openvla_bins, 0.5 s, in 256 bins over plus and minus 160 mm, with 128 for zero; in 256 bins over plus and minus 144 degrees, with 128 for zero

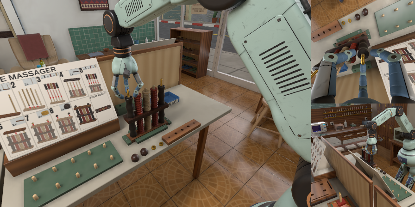R -110 -41 630, 2 85 53, -96 -13 24, 41, tips 0 -28 146, 24 14 146, -25 14 147. Base. Camera 1360, -2 -85 -53

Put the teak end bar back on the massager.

133 86 120 128 141 136 147 128 111 128 142 136 128 114 136 128 128 128 128
